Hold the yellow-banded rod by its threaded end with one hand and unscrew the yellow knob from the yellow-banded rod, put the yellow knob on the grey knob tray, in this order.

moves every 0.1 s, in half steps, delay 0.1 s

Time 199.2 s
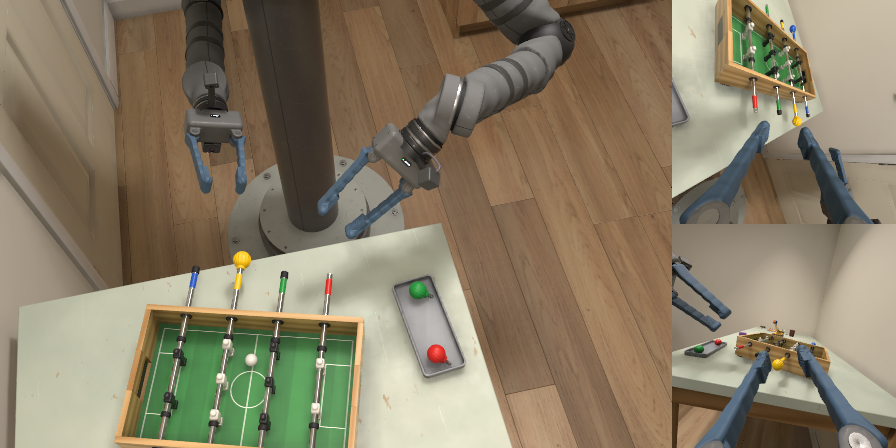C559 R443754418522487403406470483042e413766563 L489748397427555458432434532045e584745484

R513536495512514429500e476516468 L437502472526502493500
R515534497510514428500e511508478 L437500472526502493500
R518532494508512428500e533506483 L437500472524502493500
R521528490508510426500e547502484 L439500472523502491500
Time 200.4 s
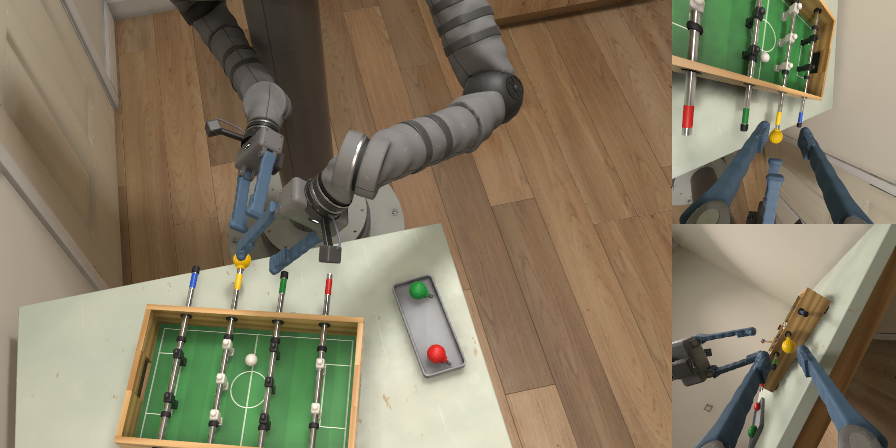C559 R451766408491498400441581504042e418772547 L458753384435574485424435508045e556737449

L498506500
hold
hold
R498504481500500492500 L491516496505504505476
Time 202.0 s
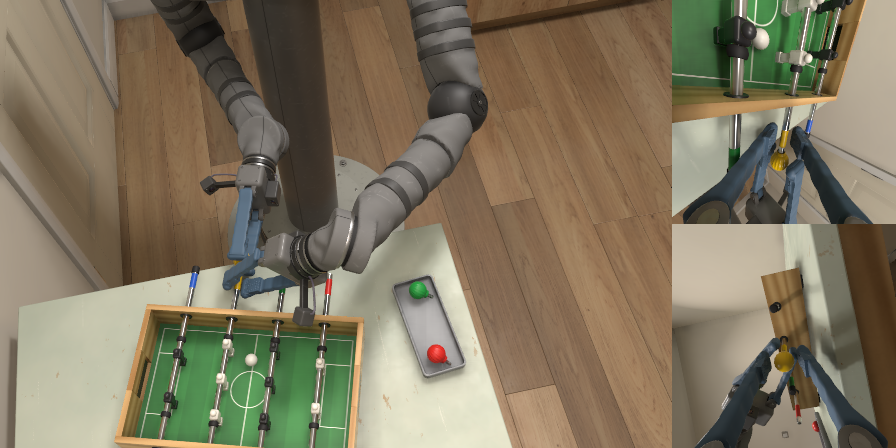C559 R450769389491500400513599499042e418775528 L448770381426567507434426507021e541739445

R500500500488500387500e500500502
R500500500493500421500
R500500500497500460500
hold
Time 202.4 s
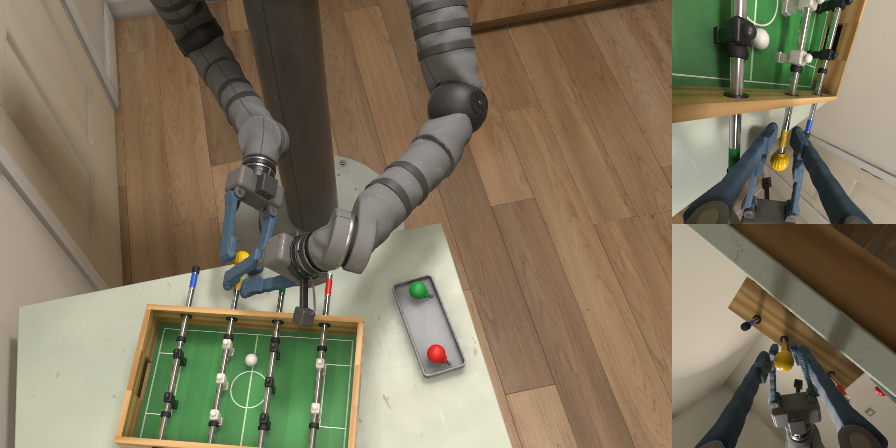C559 R450768389491500400571570493042e417775528 L448770381426567507434426507012e541739445

R500500500500500498460
R500500500500500500460
R500500500500500500460
hold
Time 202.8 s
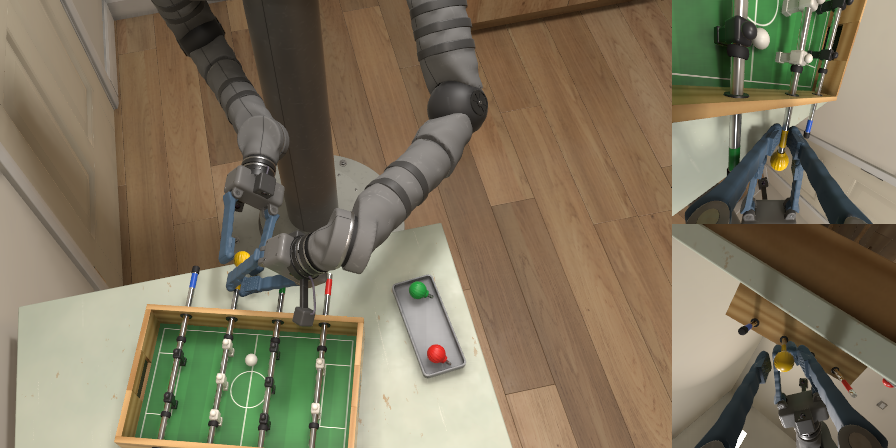C559 R450768389491500400575566493042e418775528 L448770381426567507434426506008e541739445

R500500500500500500460
hold
hold
hold
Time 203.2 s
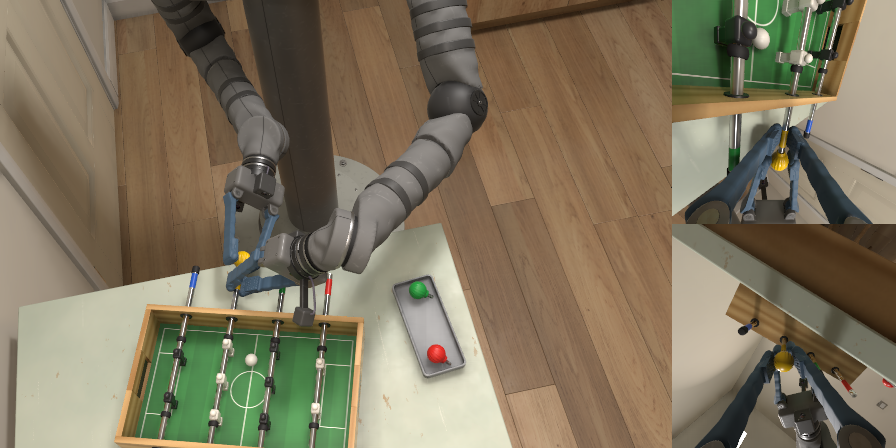C559 R450769389491500400575566493026e418775528 L448770381426567507434426506008e541739445

R500500500504500546500
R500500500508500592500
R500500500513500628500
R500500500513500636500
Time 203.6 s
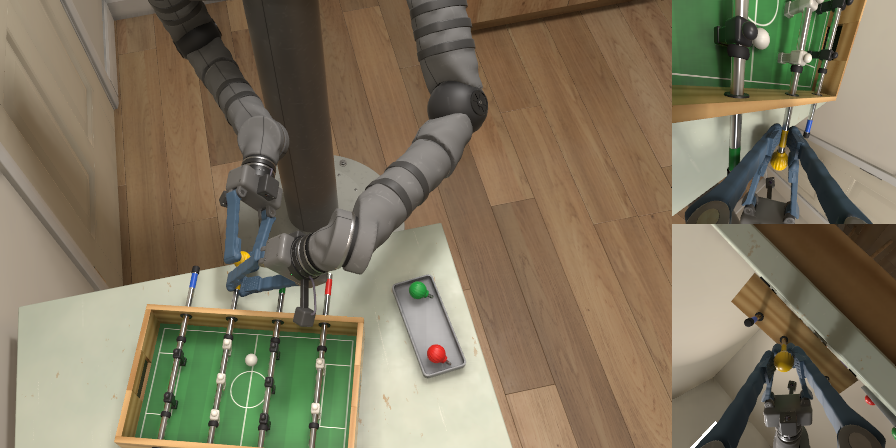C559 R450769389491500400550587495026e416776527 L448769381426566507434425506008e541739445

R500500500514500638500e450506468
R500500500514500638500
R500500500515498636500
R500500500513498636500
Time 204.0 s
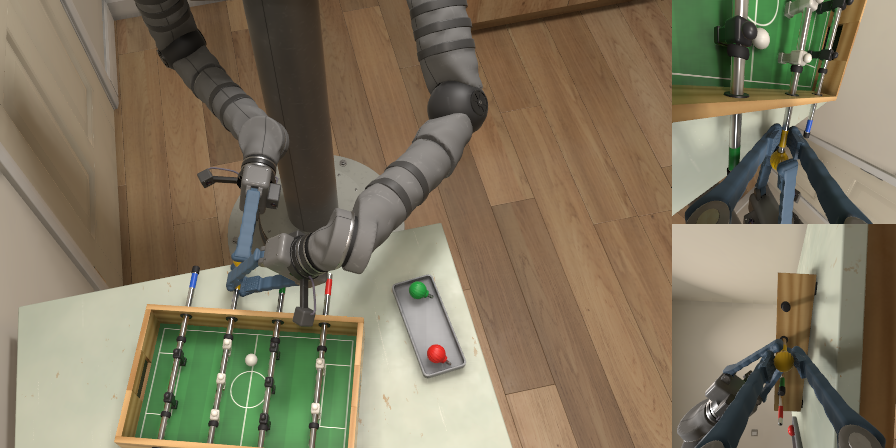C559 R450769389490500400469595503026e408777522 L448769381426567507434426506008e541739445

R500500500513498636500
R500500500512500630500
R500500500508500592500
hold
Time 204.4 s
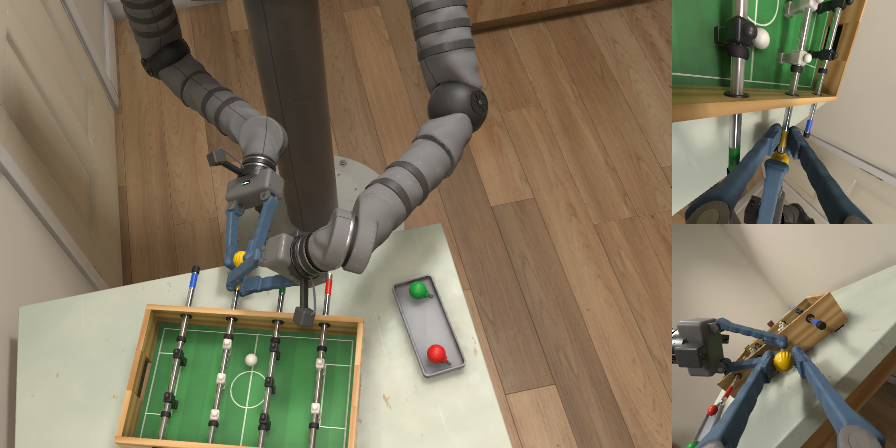C559 R450769389491500400410543508026e400777516 L448769381426567507434426506008e541739445

hold
hold
hold
R500500500505500540500
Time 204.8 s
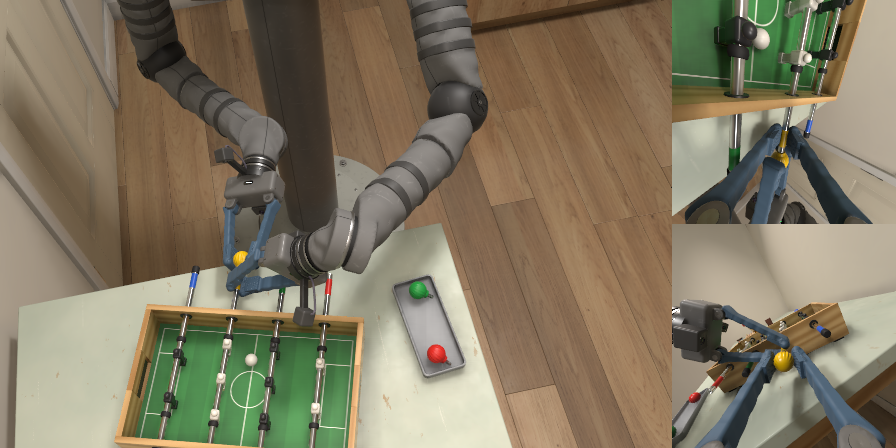C559 R450769389491500400406533508026e399777515 L448769381426567507434426506008e541739445

R502500500509500580500
R500500500511500609500
R500500500511500615500
R500500500511500617500
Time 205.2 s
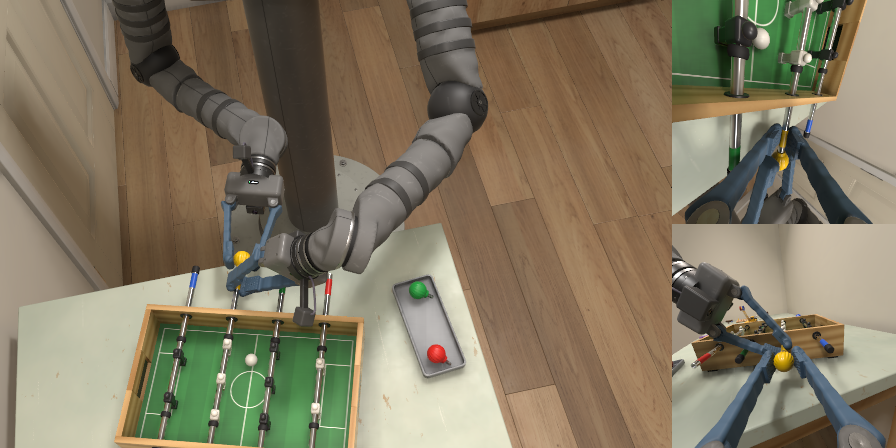C559 R450769389491500400401487509026e396776512 L448769381426567507434426506008e541739445

R500500500512500620500e461488454
R500500500513500618500
R500500500512500611500
R500500500507498577500
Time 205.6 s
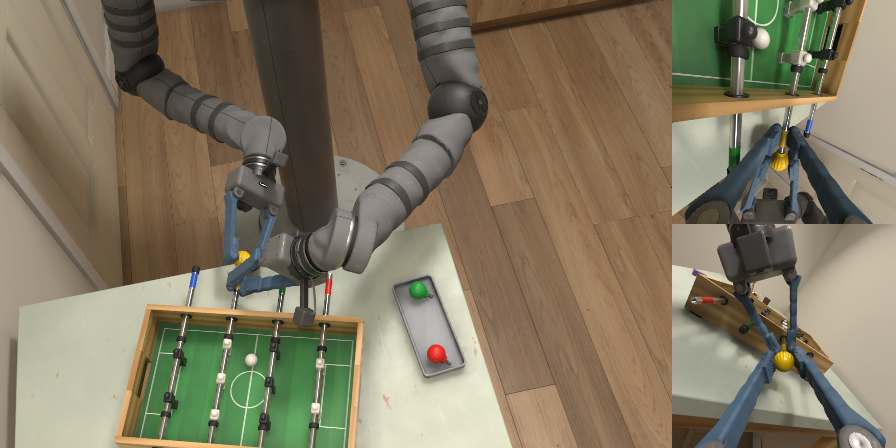C559 R450769389490500400434425506026e389775504 L448769381426567507434426506008e541739445

R500500500503498540500
hold
hold
hold
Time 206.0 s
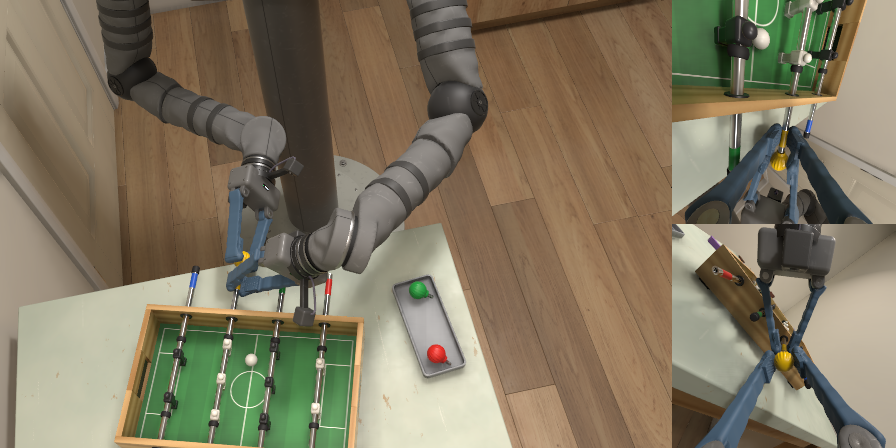C559 R450769389491500400456410504026e386773501 L448769381426567507434426506008e541739445

R502500500497500450510
R502500500491500402500
R502500500487500364500
R500500500485500355500
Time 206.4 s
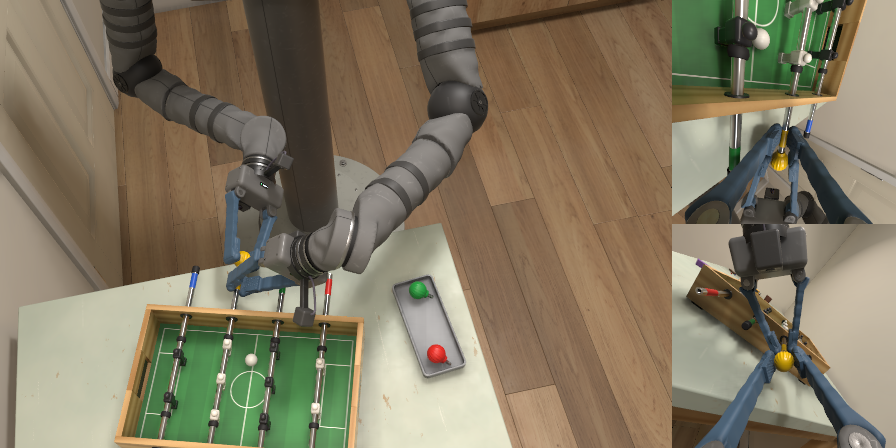C559 R450769389491500400428431507026e388774503 L448769381426567507433426506008e541739445

R500500502486500351500
R500500502486500351500
R500500502485500353500
R500500500485500353500e544504541
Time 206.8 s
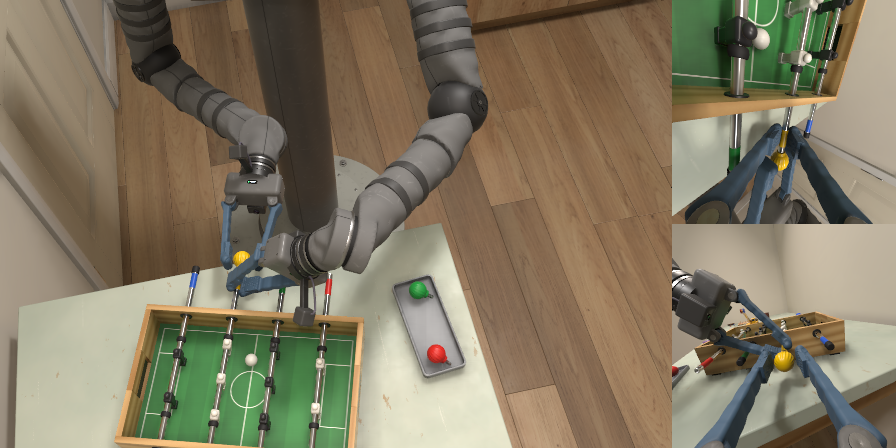C559 R450769389491500400401514509036e396776512 L448769381426567507434426506008e541739445

R500500500485500353500e545502539
R500500500485502353500e545500537
R500500502485502353500
R500500500485502353500
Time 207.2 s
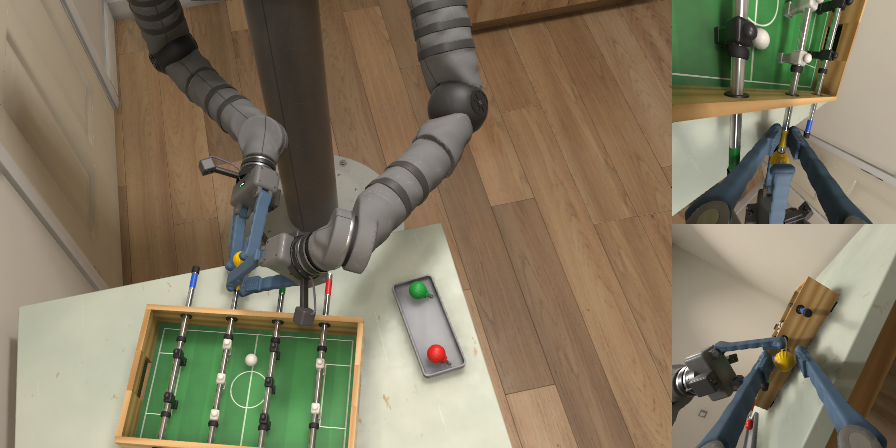C559 R450768389491500400449586505036e404777520 L448769381426567507434426506008e542739445

R500500500485500353500
R500500500485500353500
R500500502485500353500
R500500502486500351500e541492526
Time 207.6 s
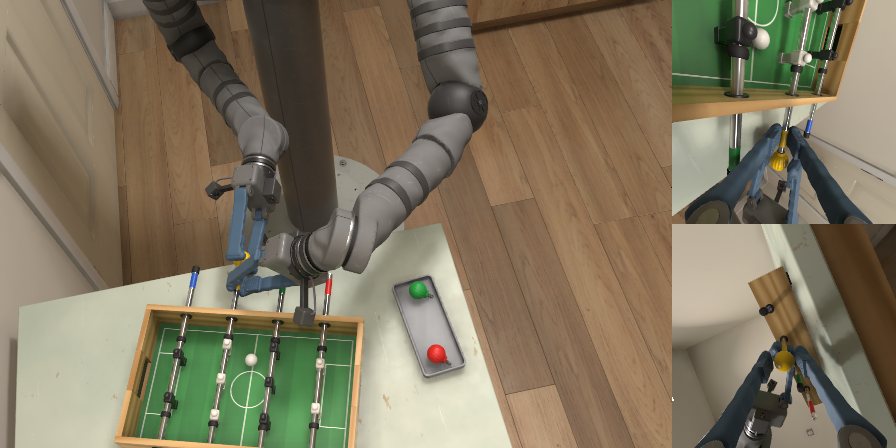C559 R450768389491500400535594497036e413776526 L448769381426567507434426506008e541739445

R500500500485500353500e518496510
R498500500485500353500e505498503
R500500500485500353500e498500498
R500500500486500351500e497500497
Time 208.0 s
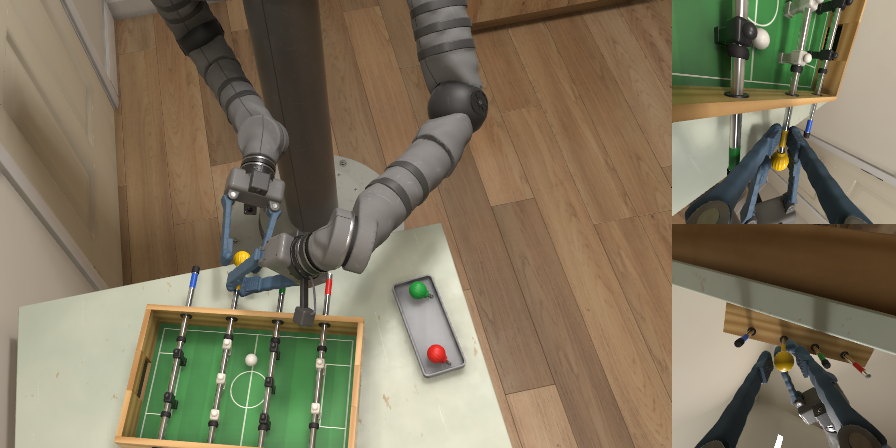C559 R450768390491500400595531492036e418775529 L448769381426567507433426506008e541739445

R500500500486500351500e500500498
R500500500485500353500e495502497
R500500500485500353500e506498501
R500500500488500370465e502500500
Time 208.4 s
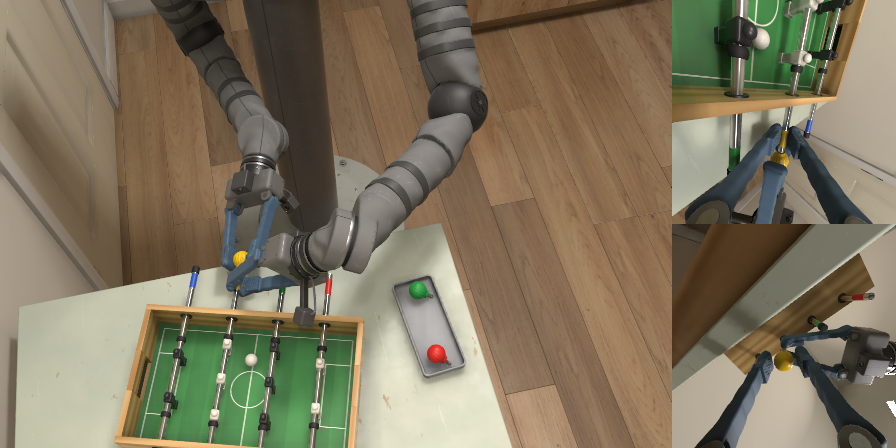C559 R450769390491500400583445493036e417775529 L448769381426567507434426506008e541739445

R500500500494500452500e493502494
R500500500504500546500e473506484
R500500500511500617500e460508477
R500500500514500640500e453508471
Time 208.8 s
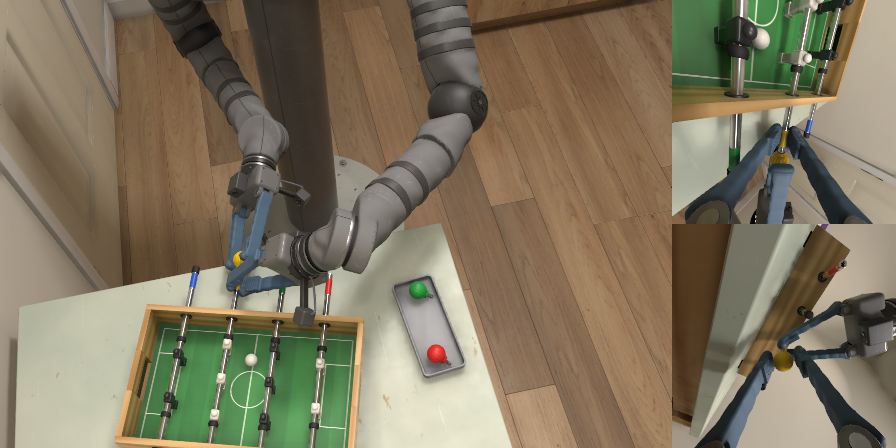C559 R450769390491500400571430494028e416776528 L448769381426567507434426506008e541739445

R500500500515500647500e454506469
R500500500515500647500e452504467
R500500500515500647500e452502465
R500500500515500647500e451502461
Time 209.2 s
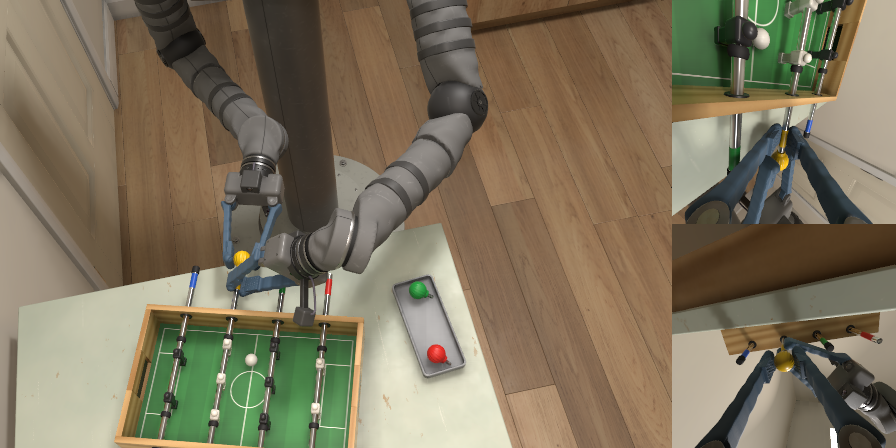C559 R450769390491500400599511491026e408777523 L448769381426567507434426506008e541739445

R500500498514500649500e452500459
R500500500514500649500e452498457
R500500500515500647500e454496457
R500500500515500647500e455494455
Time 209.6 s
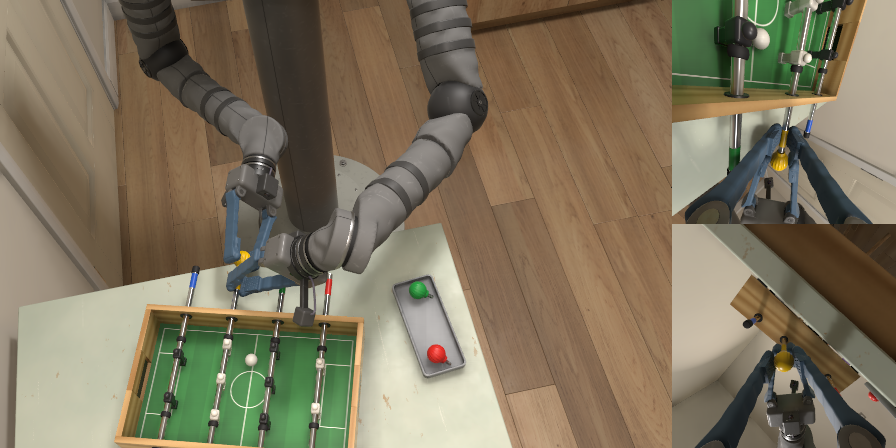C559 R450769390491500400553585495026e399777516 L448769381426567507434426506008e541739445

R500500500515500647500e455490453
R500500500514500649500e456488451
R500500500515498647500e456486449
R500500500515498647500e458484448
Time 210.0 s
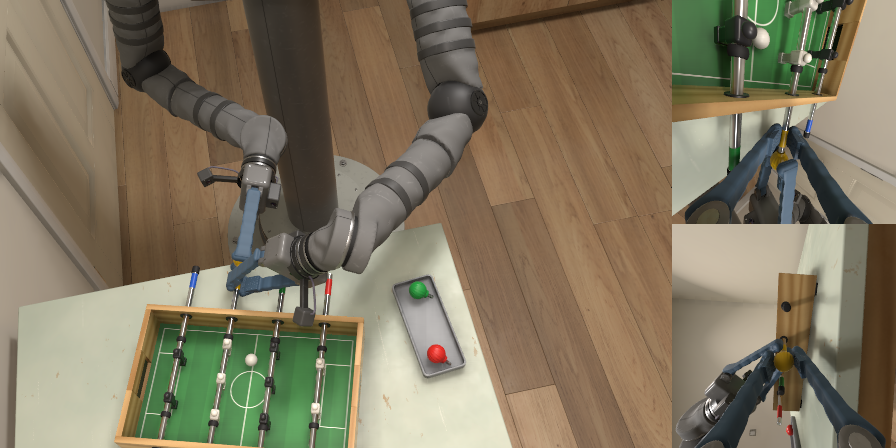C559 R450769390490500400467594503026e392775508 L448769381426567507434426506008e541739445

R500500500515498647500e461482446
R502500498515498647500e463480445
R502500500515500647500e466478443
R502500500515500647500
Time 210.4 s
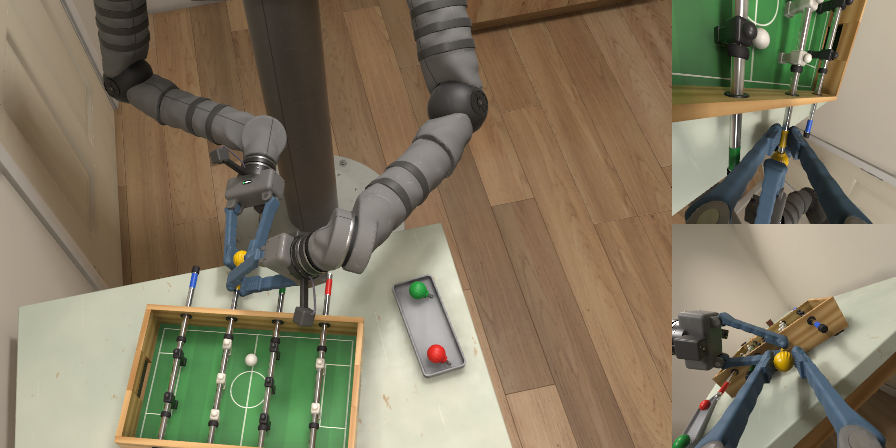C559 R450769390491500400406533509026e385772498 L448769381426567507433426506008e541739445

R500500500515500647500
R500500500515500647500
R500500498515500647500
R500500498514500640500
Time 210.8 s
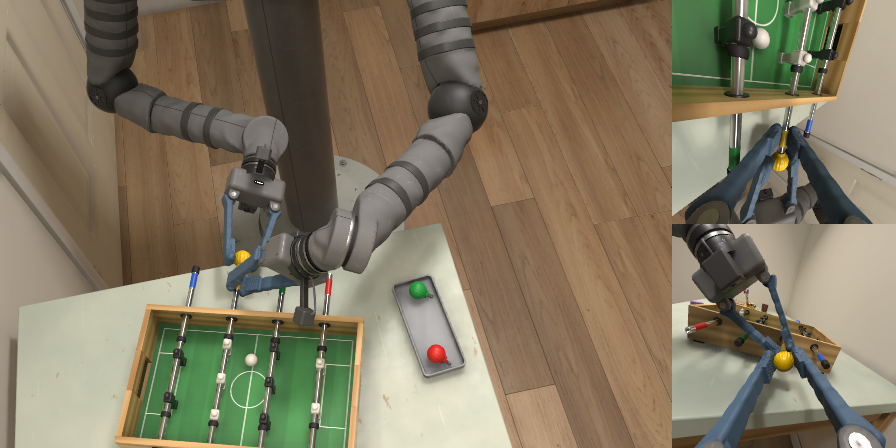C559 R450769390491500400416447508026e380768489 L448769381426567507433426506008e542739445

R500500498511500599500e483476457
R500500500
hold
R500500500500500502500
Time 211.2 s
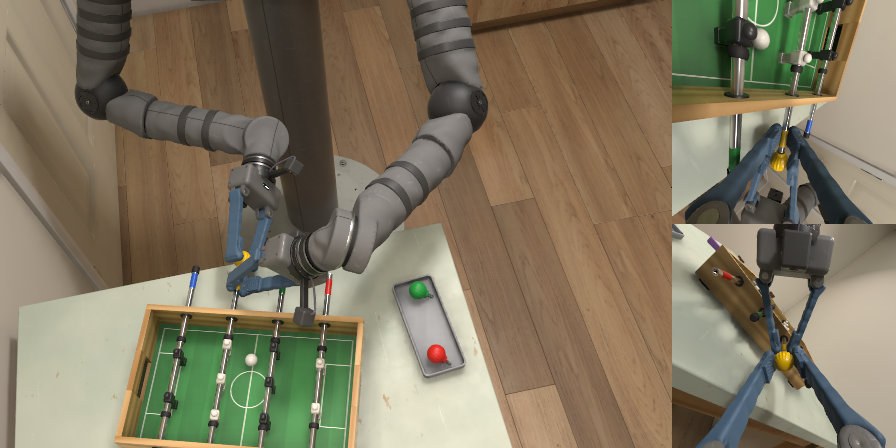C559 R450769390491500400455411504026e377764481 L448769381426567507434426506008e541739445

hold
R500500500500500492510
R500500500495500450509
R500500500491500404500
R500500500486500368500
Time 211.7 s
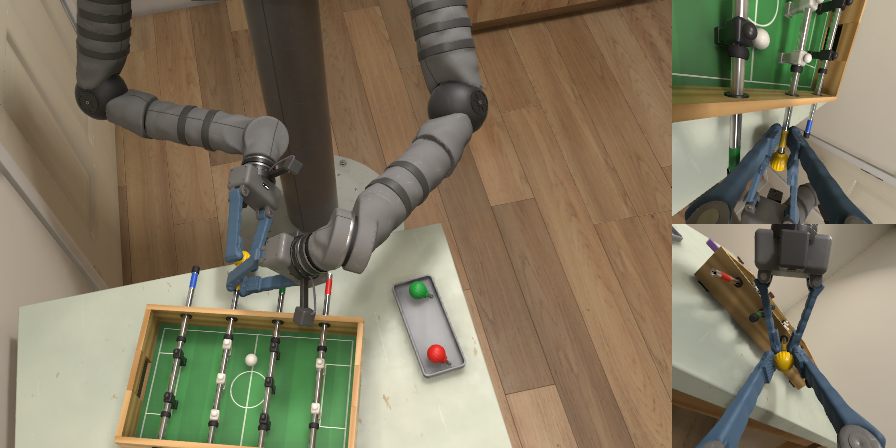C559 R450769390491500400449414505026e377764482 L448769381426567507433426506008e541739445

R500498500485500355500
R500500500485500353500e525526555
R502500502485500353500e527524553
R500500502485500353500e529522554
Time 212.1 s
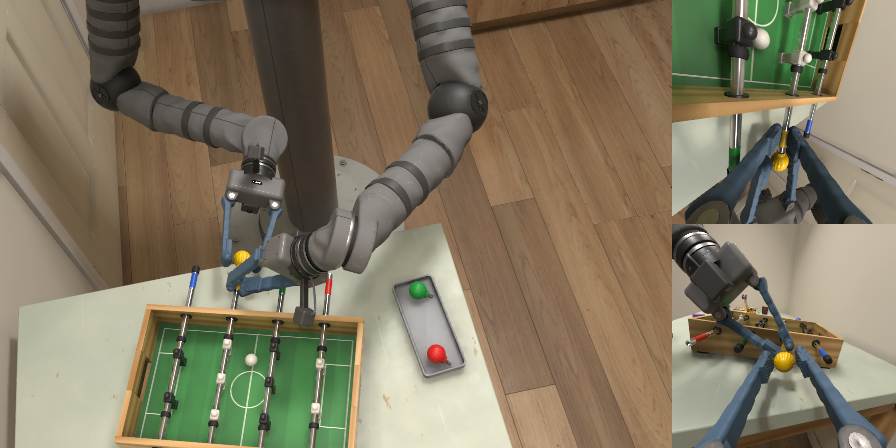C559 R450768389491500400402481509035e381770492 L448769381426567507434426506008e542739445

R500500502485500353500e535522555
R500500502485500353500e537520555
R500500500485500353500e540518552
R500500500485502353500e542516552
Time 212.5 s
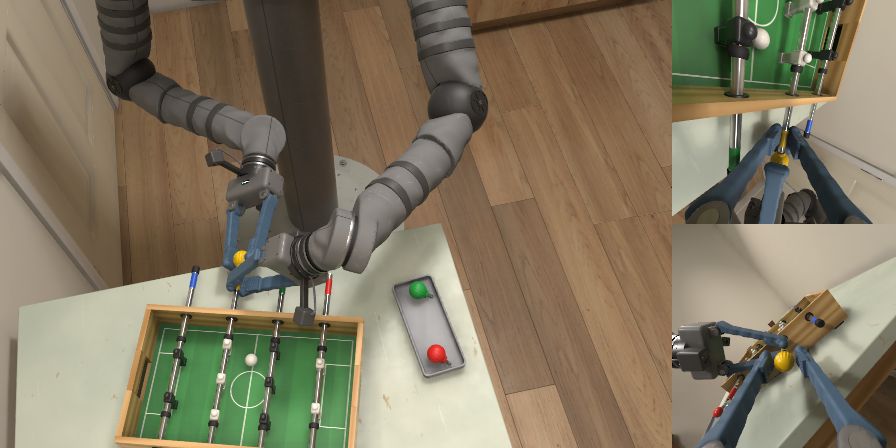C559 R450768390491500400424565507035e387774501 L448769381426567507434426506008e541739445

R500500500485502353500e543514548
R500500502485502353500
R500500502485500353500
R500500500485500353500
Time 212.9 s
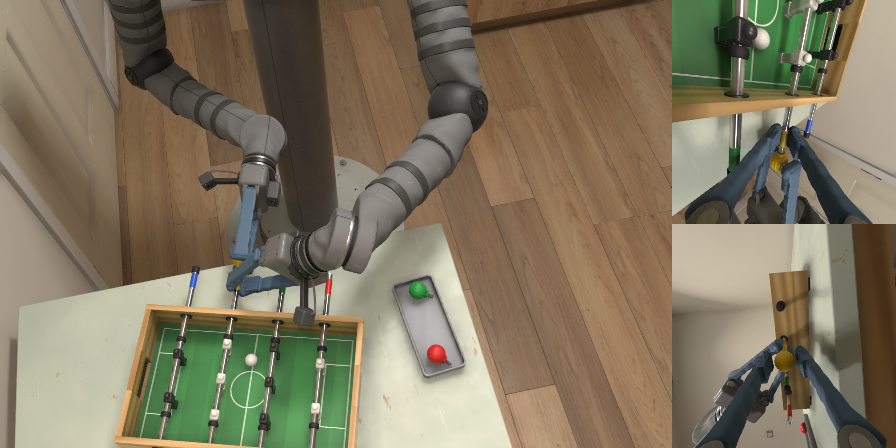C559 R450768390491500400503600500035e394776510 L448769381426567507434426506008e542739445

R500500500485500353500e544504543
R500500500485500353500e545502539
R500500500485500353500e543500536
R500502500485500353500e547498537
